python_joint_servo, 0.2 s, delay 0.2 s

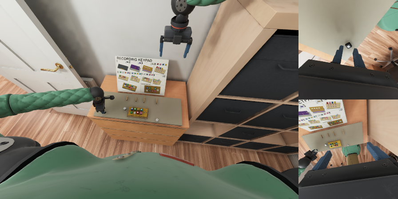R joints 127 30 -126 120 113 -64 74, 637 -61 461, 0 0 -100, 0 -100 0, 110. L joints 40 71 -78 125 53 -78 -17, 484 397 55, -3 13 -99, -97 -25 0, 31. Torso joints 838. Camera 132 11 804, 54 5 -84, 10 -100 0
right.servo_j([2.220, 0.530, -2.191, 2.087, 1.965, -1.108, 1.288])
right.gripper.move(0.110)
left.servo_j([0.697, 1.241, -1.361, 2.175, 0.920, -1.363, -0.289])
left.gripper.move(0.031)
torso.move(0.838)

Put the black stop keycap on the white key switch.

right.servo_j([2.221, 0.530, -2.191, 2.088, 1.965, -1.108, 1.289])
left.servo_j([0.690, 1.236, -1.364, 2.169, 0.913, -1.356, -0.287])
